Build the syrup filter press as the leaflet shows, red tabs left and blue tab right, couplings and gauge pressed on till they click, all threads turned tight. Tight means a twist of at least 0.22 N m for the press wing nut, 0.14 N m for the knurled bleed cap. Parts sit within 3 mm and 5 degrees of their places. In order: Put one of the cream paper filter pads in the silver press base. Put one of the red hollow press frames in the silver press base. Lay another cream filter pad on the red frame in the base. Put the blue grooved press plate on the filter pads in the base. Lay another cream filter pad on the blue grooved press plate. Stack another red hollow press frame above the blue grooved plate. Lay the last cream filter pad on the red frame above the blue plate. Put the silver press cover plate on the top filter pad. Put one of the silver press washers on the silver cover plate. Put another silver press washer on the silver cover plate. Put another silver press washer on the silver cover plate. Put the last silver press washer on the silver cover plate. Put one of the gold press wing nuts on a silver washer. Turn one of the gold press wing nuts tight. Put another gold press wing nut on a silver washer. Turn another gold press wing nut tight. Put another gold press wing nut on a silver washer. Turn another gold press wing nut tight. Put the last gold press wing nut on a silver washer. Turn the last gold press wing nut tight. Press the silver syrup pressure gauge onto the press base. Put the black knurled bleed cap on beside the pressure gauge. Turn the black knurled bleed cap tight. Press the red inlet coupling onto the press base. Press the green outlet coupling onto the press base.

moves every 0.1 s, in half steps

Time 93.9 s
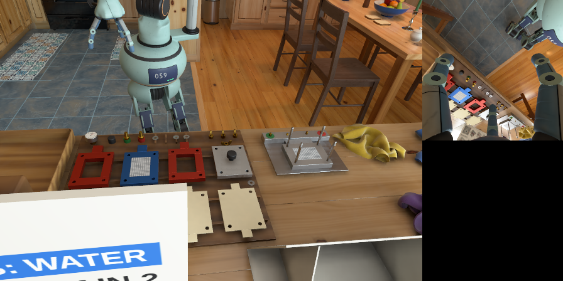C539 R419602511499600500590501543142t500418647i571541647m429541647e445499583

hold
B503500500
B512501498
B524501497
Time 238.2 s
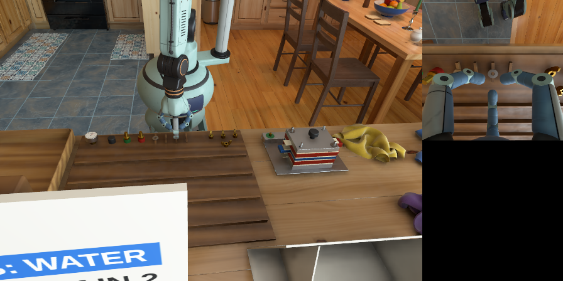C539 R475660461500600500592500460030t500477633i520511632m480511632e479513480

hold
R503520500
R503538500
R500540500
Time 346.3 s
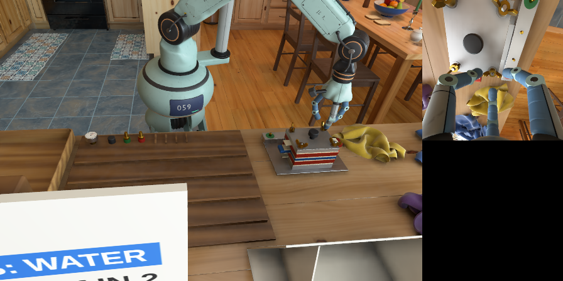C539 R601637451500600500516500599042t500471647i525515647m475515646e535533489

R500500500501402498500
R500500500500406497500
R500500500498440499500
hold
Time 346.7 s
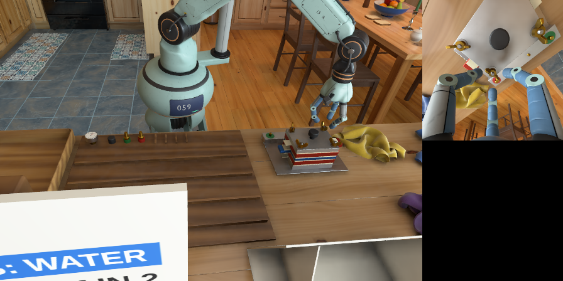C539 R601637451500600500463500593042t500471647i525515647m475515646e535533489

R500500500500498500500
hold
hold
R500508500500490500500
R500516500500482500500
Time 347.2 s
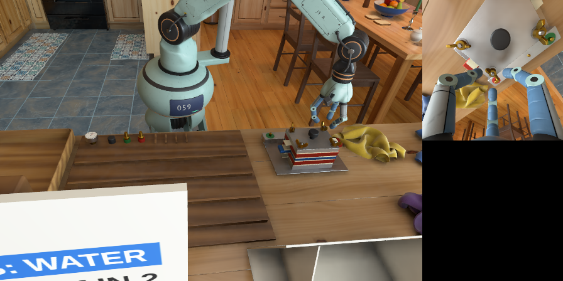C539 R601638451500600500460500592042t500471647i525515647m475515646e535533489

R500528500500488500500
R500534500500496500500
R500524500
hold
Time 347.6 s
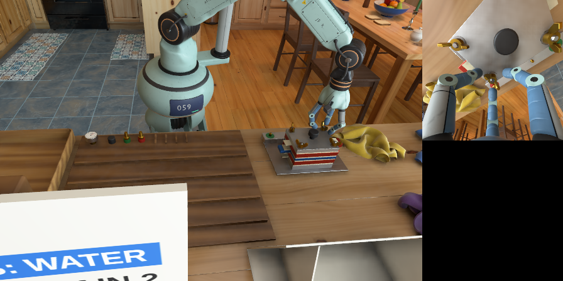C539 R601644451500600500455500589042t500471647i525515647m475515646e537536488

R500500500
hold
Rt500506500i495497500m504497500
hold
Rt500506500i495497500
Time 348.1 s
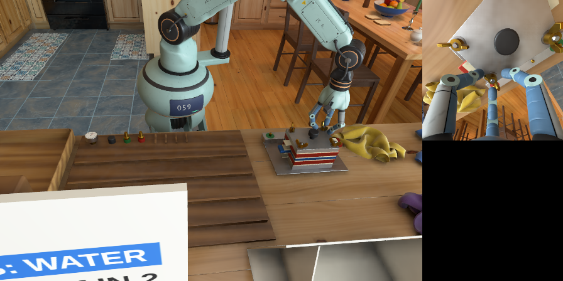C539 R601644451500600500455500589035t500475647i522513647m477513646e537536488

Rt500506500i495497500m504498500
Rt500503500i495497500m504498500
Rt500500499i495497499m504498500
Rt500499499i495497499m504498500
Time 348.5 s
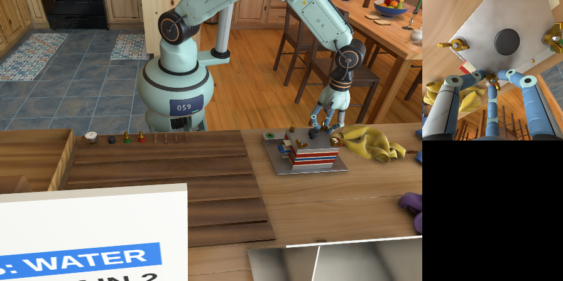C539 R602644451500600500455500589026t500478647i517510647m482511647e537536488

Ri495497500m504498500
Rm504498500
Ri496498500m504497500
Ri499500500m504497500
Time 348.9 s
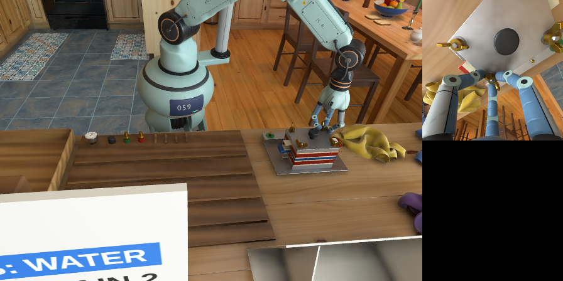C539 R601644451500600500455500589021t500476647i513507647m486508647e537536488

Rm504497500
Rt500503499i495497498m503498498
Rt500508497i489493494m509495495
R500500500500506500500t500510496i486492492m511494493
R500500500500542500500
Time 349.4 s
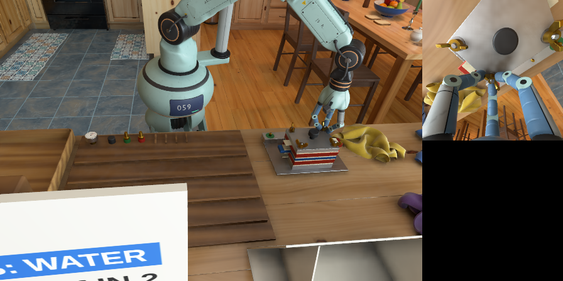C539 R601644451500600500461500592017t500478646i511507647m488507646e537536488

R500500500500578500500
R501498498500594500500i488492493
R500498497500598500500t500508497i487492493m511494494
R498498499500600500500i488492493m510495495
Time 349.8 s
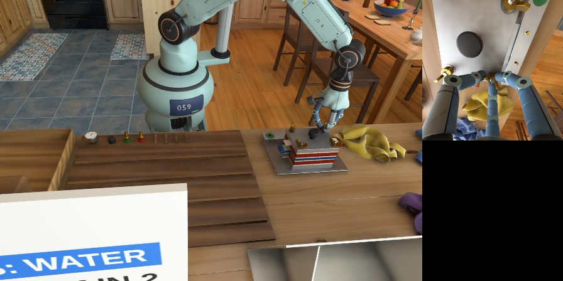C539 R602644451500600500530500595016t500479646i512507647m489507646e537536488

R498498499502598501500t500509497i486491492m511494494
R498498499500598503500t500510495i484491490m512492492
R497498500500600503500t500512495i482491489m513491492
R497498500500600500500m512491492
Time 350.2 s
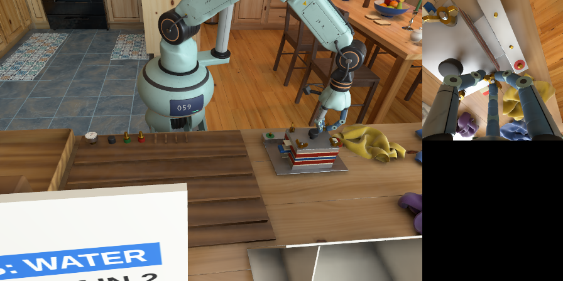C539 R602644451500600500587500550017t500478647i513505647m490508645e537536488

R497498500500592500500
R499496502499558502500t500513494
R500496500499520502500i481496490m511487492
hold
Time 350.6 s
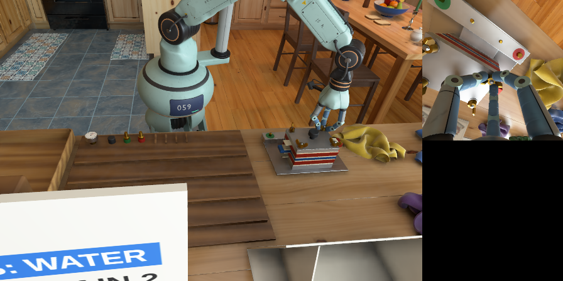C539 R602644452500600500599500517013t500482645i511502645m489509646e537536488

Ri484495491m514489491
R499498494500502500500
R499498494500522500500
R498498496500542500500
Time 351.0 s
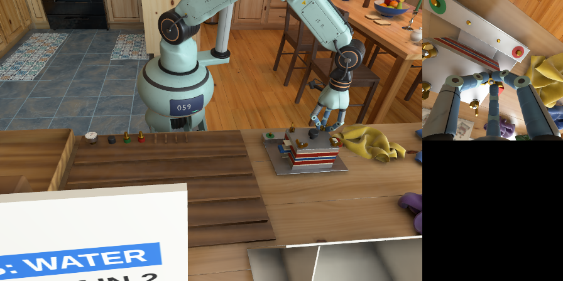C539 R602644452500600500600500504012t500484644i511500645m490510646e537536488

R498498496500552500500
R498498496502550501500t500505498
R498498496502532501500i482499491m511487491
Rm509486492
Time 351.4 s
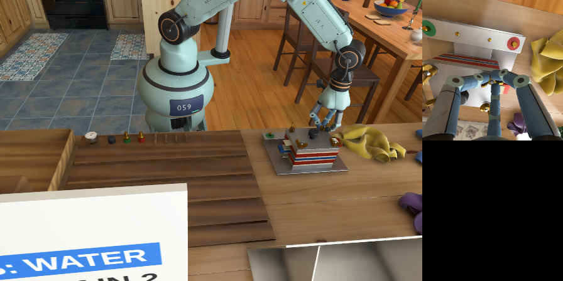C539 R602644451500600500597500475011t500485644i512498645m493511645e537536488

hold
Ri481501492
R497498498499504502500m508485493
R497496498499524502500
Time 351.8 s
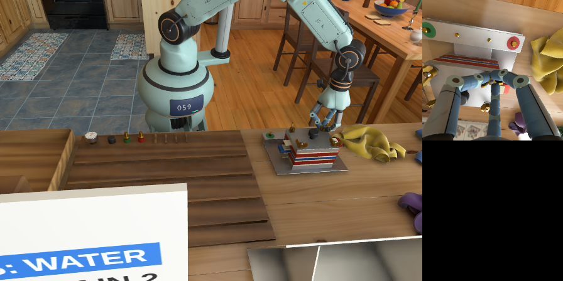C539 R602644452500600500596500471011t500485644i512498645m493511645e537536488

R497498498500542500500i481502491
R498498496500552500500m508484492
R495498497500550500500i482503491m508483492
R495498497500532500500m506482492
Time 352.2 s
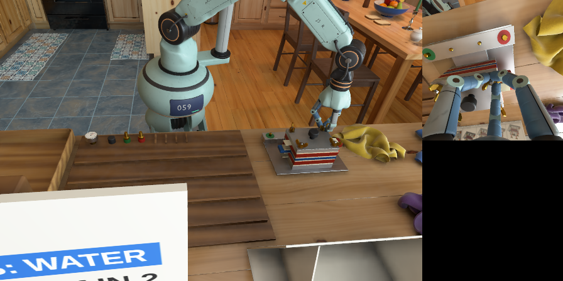C539 R602644452500600500580500440009t500485644i509498644m494512645e537536488

Rt500505497i483504492
Ri484504493m504481492
hold
R495498497500504500500m504480492
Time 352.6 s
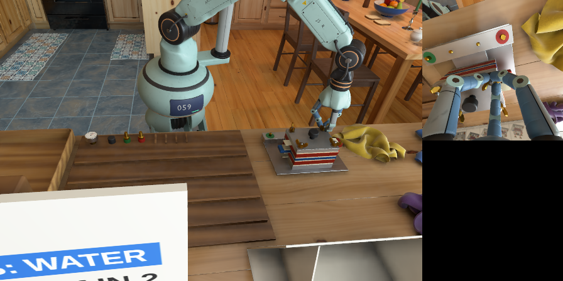C539 R602644452501600500578500438009t500485643i510497644m494511645e537536488

R493498495500524500500i483505493
R493498495500544503500m504479492
R493498495500554503500
R492498497500552500500i483508494
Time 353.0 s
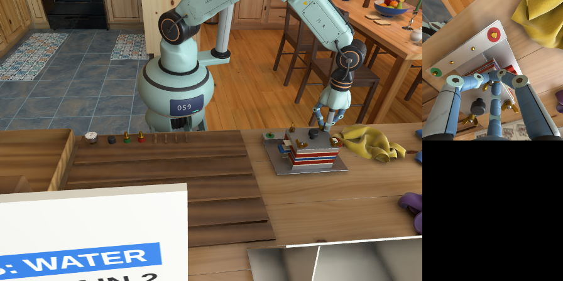C539 R602644452500600500555500416010t500485643i510495643m494512645e537536488

R492498497500534500500t501507498i482509494m505478492
Rt501507498
Rt501506497i481511494
Rt501507497i480511494m506476491
